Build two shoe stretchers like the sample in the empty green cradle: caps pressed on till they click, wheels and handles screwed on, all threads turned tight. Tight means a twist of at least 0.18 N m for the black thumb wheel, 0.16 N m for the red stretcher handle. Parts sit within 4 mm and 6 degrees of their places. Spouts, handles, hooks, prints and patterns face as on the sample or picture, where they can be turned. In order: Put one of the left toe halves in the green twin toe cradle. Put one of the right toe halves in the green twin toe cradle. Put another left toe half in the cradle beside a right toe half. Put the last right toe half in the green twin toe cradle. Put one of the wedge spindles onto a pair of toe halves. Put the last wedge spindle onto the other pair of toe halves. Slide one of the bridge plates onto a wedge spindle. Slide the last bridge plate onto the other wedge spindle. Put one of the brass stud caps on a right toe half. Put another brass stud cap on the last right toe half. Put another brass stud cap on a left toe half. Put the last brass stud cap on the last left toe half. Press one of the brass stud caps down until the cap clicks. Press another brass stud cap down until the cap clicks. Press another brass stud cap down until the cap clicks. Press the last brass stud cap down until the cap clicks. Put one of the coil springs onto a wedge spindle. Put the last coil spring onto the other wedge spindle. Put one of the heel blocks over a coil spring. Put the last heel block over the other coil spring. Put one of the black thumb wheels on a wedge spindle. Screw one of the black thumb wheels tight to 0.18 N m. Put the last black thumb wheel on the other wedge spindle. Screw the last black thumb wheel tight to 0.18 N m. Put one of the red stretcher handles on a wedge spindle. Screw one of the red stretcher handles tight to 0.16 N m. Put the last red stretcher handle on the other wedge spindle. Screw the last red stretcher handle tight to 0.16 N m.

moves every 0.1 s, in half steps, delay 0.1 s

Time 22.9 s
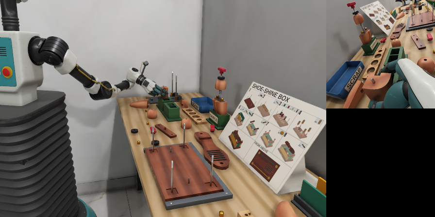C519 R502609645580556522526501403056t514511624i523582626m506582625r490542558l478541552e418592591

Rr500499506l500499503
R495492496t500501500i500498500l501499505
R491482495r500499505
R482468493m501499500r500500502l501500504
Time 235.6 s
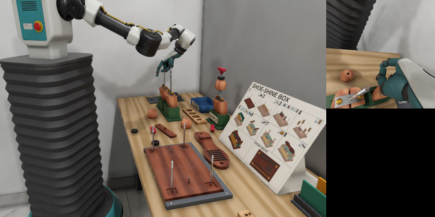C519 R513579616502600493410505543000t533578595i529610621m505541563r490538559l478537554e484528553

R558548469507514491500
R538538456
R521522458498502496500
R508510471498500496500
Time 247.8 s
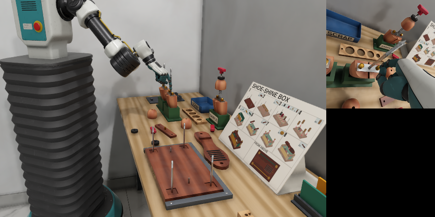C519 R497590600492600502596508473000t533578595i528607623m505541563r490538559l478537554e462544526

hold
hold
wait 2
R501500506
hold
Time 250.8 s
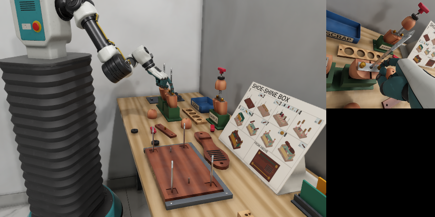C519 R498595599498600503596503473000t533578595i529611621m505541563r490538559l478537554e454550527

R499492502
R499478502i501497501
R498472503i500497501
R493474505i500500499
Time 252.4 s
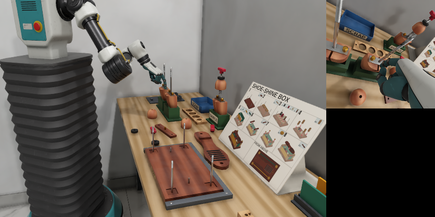C519 R487590607487599501599513497000t533578595i529610621m505541563r490538559l478537554e450555530

R502490587498458503500
R515496574500470497500
R519504556503478493500
R515504535503486493500
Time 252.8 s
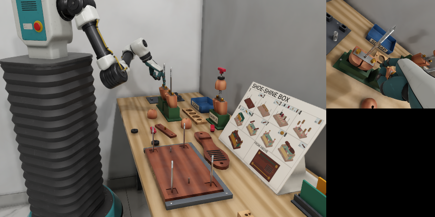C519 R489590623488599497597512521000t533578595i529610621m505541563r490538559l478537554e445563546

R508502522502492494500
hold
R499498504
hold
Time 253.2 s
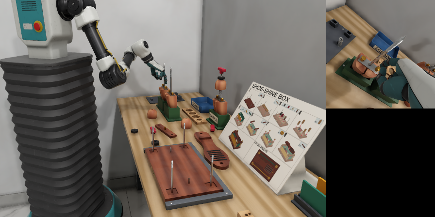C519 R491590625491600497596510525000t533578595i529610621m505541563r490538559l478537554e444564548

hold
hold
hold
R498496499
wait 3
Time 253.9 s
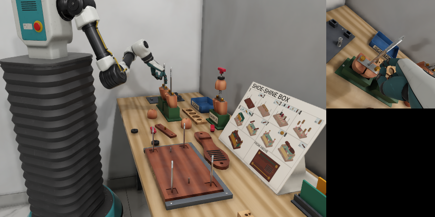C519 R491590625491600497596509525000t533578595i529610621m505541563r490538559l478537554e444564548

R494506501501500498500
R493516499
R493520499
R497520500
R499520502
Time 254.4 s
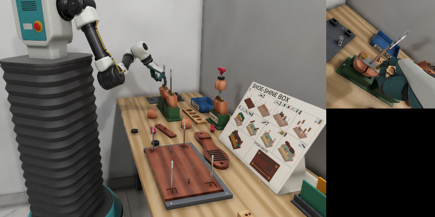C519 R490593625491600498596509525000t533578595i529610621m505541563r490538559l478537554e441565547

R497524500i500499501
R497528500
R498530499i500498501
R498530499495500506500i500497502
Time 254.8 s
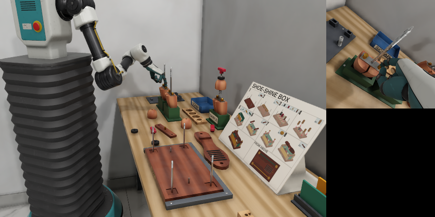C519 R490595625495600500597505525000t533578595i528612620m505541563r490538559l478537554e439565546

hold
Ri501496502
Ri501495502
R498524499
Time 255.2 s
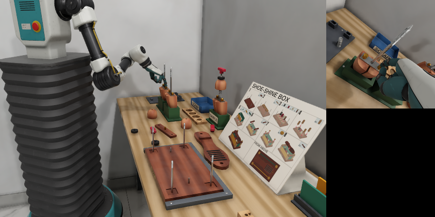C519 R490595625497600501597502525000t533578595i528612621m505541563r490538559l478537554e438566546

R498518499i501495502
R497508500
R497492500
R497476500i500495502
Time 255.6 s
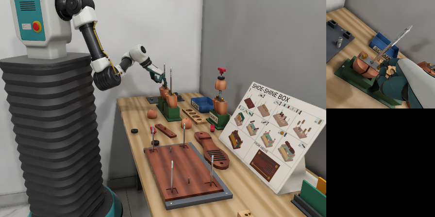C519 R490595625496600500597504525000t533578595i529610621m505541563r490538559l478537554e440565546

R496472502
R496474502i499500500
R496484502i499503499
hold
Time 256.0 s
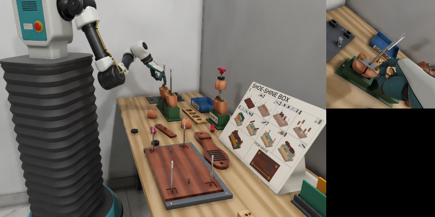C519 R490590625492600498597508525000t533578595i529607623m505541563r490538559l478537554e443564547

hold
Ri500501499
R497498500
R492498501
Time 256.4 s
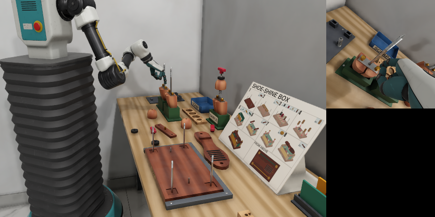C519 R490590625492600498596508525000t533578595i528609621m505541563r490538559l478537554e443564547

R480498502503500500500
R464498507507500498500
R453498511508498499500
R461494533506498505500
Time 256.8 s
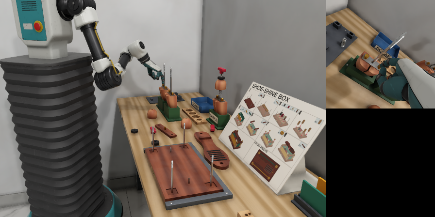C519 R485590626492600501597507525000t533578595i528610621m505541563r490538559l478537554e438566548

R482494555500500510500
R509496556496502505500
R529500544493502497500
R529500528492500494500
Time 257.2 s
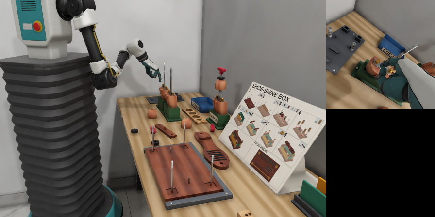C519 R484590636489599500596510525000t533578595i528610621m505541563r490538559l478537554e432569563

R517498517
R506498505
hold
hold
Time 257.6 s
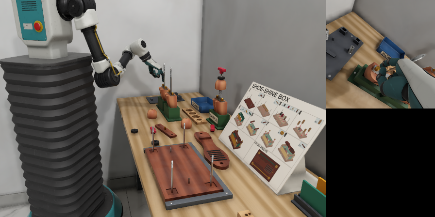C519 R487590638491600498596509525000t533578595i528610621m505541563r490538559l478537554e433569566

hold
R496506502498500499500
R496514502
R496518502
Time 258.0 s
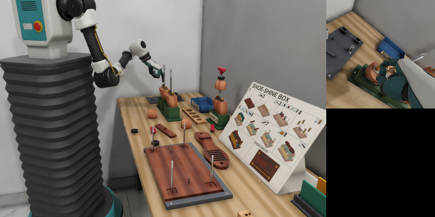C519 R487592638491600498596509525000t533578595i528610621m505541563r490538559l478537554e432569566

R497520500
R498520499501500498500
R497522498i500499501
R496526499
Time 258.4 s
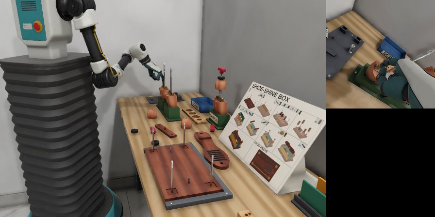C519 R487595638494600499597506525000t533578595i529612620m505541563r490538559l478537554e431569564

R496528499
R498528499i500497502
Ri500496502
hold
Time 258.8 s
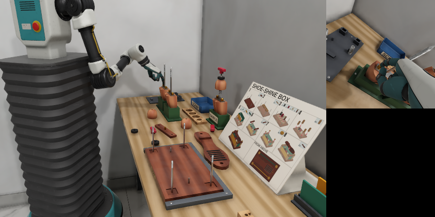C519 R487595638497600501597503525000t533578595i529612621m505541563r490538559l478537554e430570564

Ri500496502
R497524498
R497516498i500496502
R496506499
R497486500
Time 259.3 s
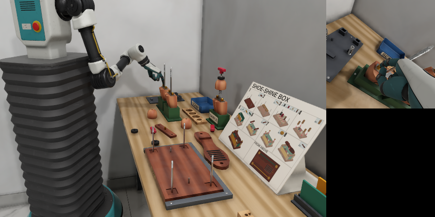C519 R487595638496600500597504525000t533578595i529611621m505541563r490538559l478537554e430570564

R495466503
R479462527493500505500
R464468551493498502500i500501499
R473486560i500502499
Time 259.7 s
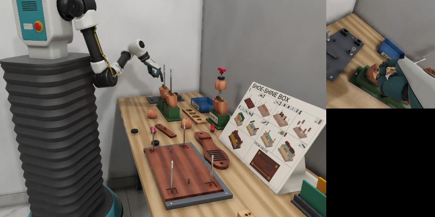C519 R485590641493600497597508525000t533578595i529607623m505541563r490538559l478537554e429570569

R491498557500500500500
R503506541503502500500
R505504522504502501500
R502500510
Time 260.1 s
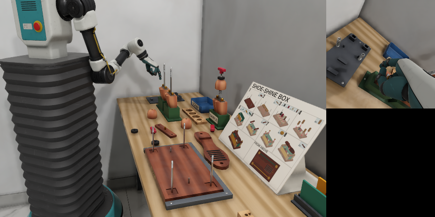C519 R483590652492600497597508525000t533578595i529609622m505541563r490538559l478537554e425568582

hold
hold
hold
hold
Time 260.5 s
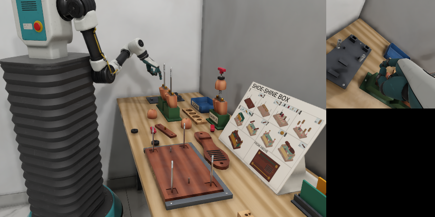C519 R483590653492600498597508525000t533578595i529609622m505541563r490538559l478537554e425568583

hold
Rt500494508i499500500m500499505
Rt497474523i497499502m500501526r500500501
Rt491438531i496497502m500526553r500501503l501500501
Rt486431522i496496502m501559553l501501503
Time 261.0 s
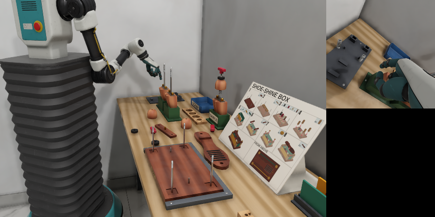C519 R483590653492600498597508525009t530551618i526608623m505542593r490538560l478537555e425568583

Rt487444507m501556533r500502505
Rt491468497m501535508r500501504l501500502
Rt495481496m500517500r500501503l500500501
Rm500510499l500500501
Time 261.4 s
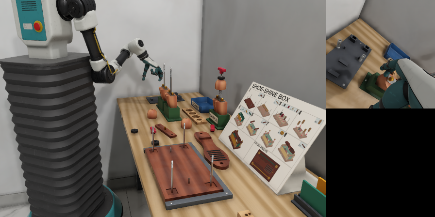C519 R483590653492600498597508525094t516493625i524606624m506600626r490540565l479538558e425568582

Rr500501501
Rl501501501
Rr500500501
Rl500501501
Rt500505501i500492501m500493500
Rt500511501i500484501m500487500
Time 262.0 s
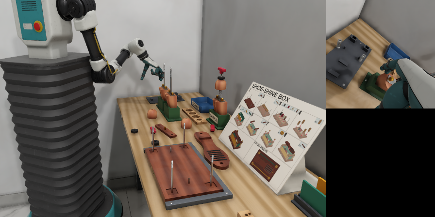C519 R483590653492600498597508525096t515488623i524605624m506606625r490540566l479539559e425568583

Rt500514501i500485501m500487500
Rt500513500i500488500m500487500
Rt500512500i500488500m500488500
Rt500512500i500488500m500488500
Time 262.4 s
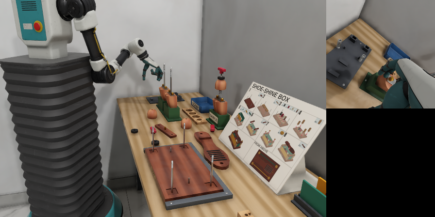C519 R483590653492600498597508525068t515504624i524586625m506589625r490540566l478539559e425568583

Rt500513500i500488500m500488500
Rt500511500i500488500m500488500
Rt500510500i500495500m500489500
Rt500508500i500495500m500495500
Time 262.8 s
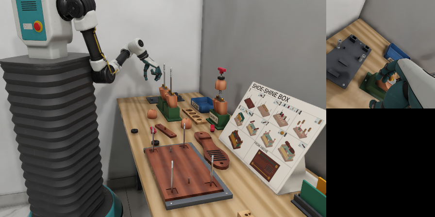C519 R483590653492600498597508525038t515519624i524571625m506573625r490540566l478539559e425568583

Rt500503500m500496500
Rt500503500
Rt500503499i500498499m500497499r500500499
Rt500501500i500499500m501500500r500500499
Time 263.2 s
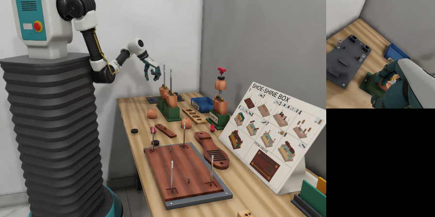C519 R483590653492600498597508525029t515524625i524568625m506568625r490540566l478539559e425568583

Rt500501500i500501500r500501500
Rr500500501
hold
R505500504m499500500
R510506510503498500500
R521514519506494499500
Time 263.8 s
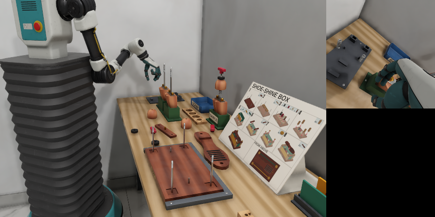C519 R484590653492600498596508525027t515526624i524568625m506568625r490540567l478539560e426568583

R530522527506490499500
R536526532507490501500
R538526533508490499500
R538526533510490498500
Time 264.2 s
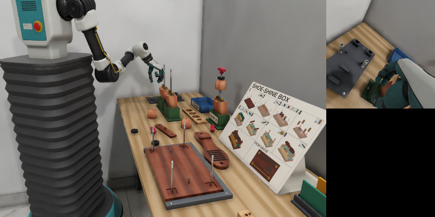C519 R491596659492600502595507532027t515526624i524568625m506568625r490540567l478539559e432566583

R538526533510490498500
R536526532508490499500
R539526531508490499500
R538528533508490499500
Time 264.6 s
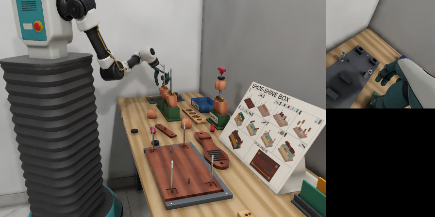C519 R499602667492599507592505539027t515526624i524568625m506568625r490540567l478539559e438564586

R538526533510490498500
R535524530510490498500
R533522526508490499500
R525516520506492499500
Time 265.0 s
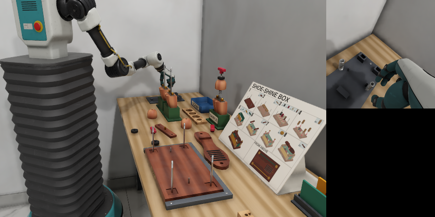C519 R508609674492599513589501546027t515526624i524568625m506568625r490540567l478539559e443560591

R516508512
R503502505
R499496502501500498500
hold
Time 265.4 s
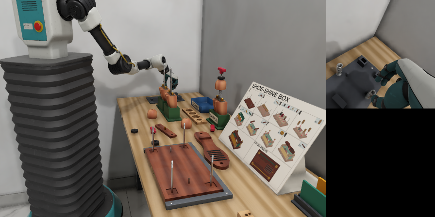C519 R511611677491599514587501549027t515526624i524568625m506568625r490540567l478539559e444558593

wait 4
R497496498
hold
hold
hold
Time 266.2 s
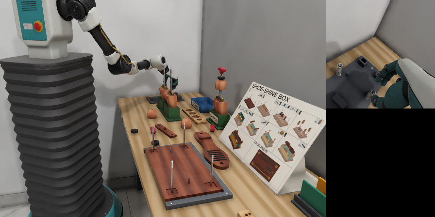C519 R511611676492599514587500549027t515526624i524568625m506568625r490540567l478539559e444558593

R497506500
R497516500503500500500
R496530499
R497536498
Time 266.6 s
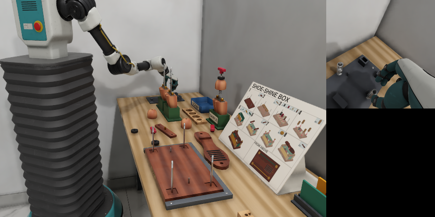C519 R511615677491598516587500549027t515526624i524568625m506568625r490540567l478539559e444558594

R497532500
R498522499
hold
hold
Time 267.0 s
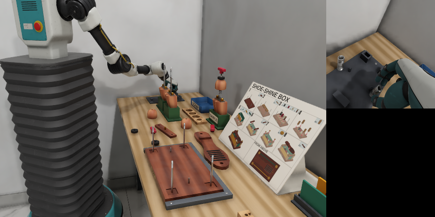C519 R511621677491598516587500549027t515526624i524568625m506568625r490540567l478539559e444558595

hold
Rt500505500i500495500m500495500
hold
R497498500t500505500i500495500m500495500
Rt500504500i500495500m500495500
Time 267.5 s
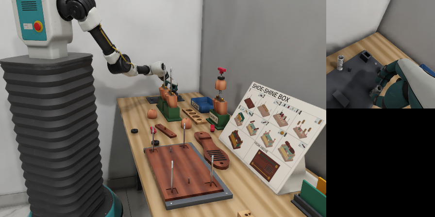C519 R511621676492598516587500549019t515530624i524564625m506564625r490540567l478539559e444558595

Rt500504500i500495500m500495500
Rt500504500i500495500m500495500
Rt500504500i500495500m500495500
Rt499500500i500495500m501500500
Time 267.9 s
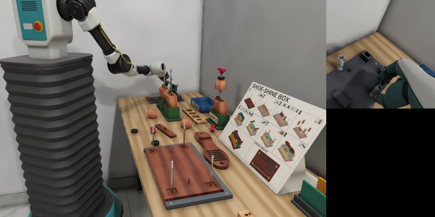C519 R511621677492598516587500549010t516534625i524558626m506559626r490540567l478539559e444558595

Rt499502500i500498500m500499500
Rt500507498i499499499m500497499r500500499l501500499
R497494498t501509497i499499499m500496498r500500497l501500497
R498488493t501507498
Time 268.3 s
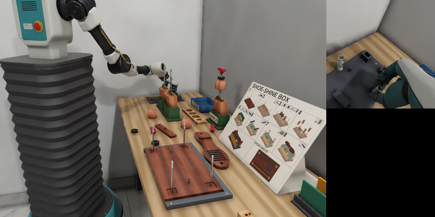C519 R511621677492598516587500549009t515534625i524556626m506558626r490540566l479539559e444558595

R498480490r500500497l500500497
R496464492t501505499i499497499r500500497
R497454495l500501498
R498456499r500501498
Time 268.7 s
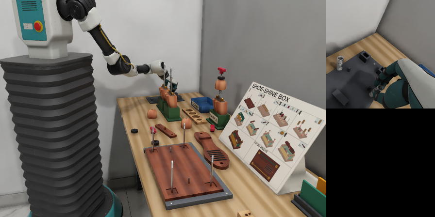C519 R510616675492598516587500549008t515535625i524557625m507558625r490540562l479539556e444559592

R498468499i500498499r500501498l500501499
R497482500
Rr500501499
hold
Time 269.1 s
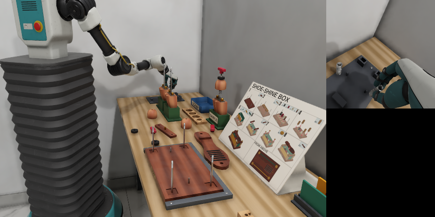C519 R511611675492598516587500549008t516535625i524557625m507558625r490541560l478541554e444559591

hold
R497486495
R495474491498500499500
R491456485496502499500
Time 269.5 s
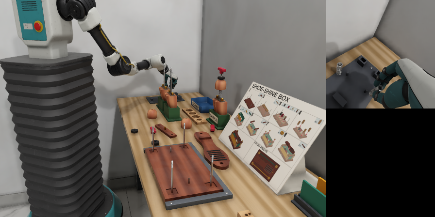C519 R510610675492598516587500549008t516535625i524557625m507558625r490541560l478541554e444559591

R488438480494504498500
R487420472493506497500
R486408463491508498500
R487404456493512502500t501507498r499500499l500500499
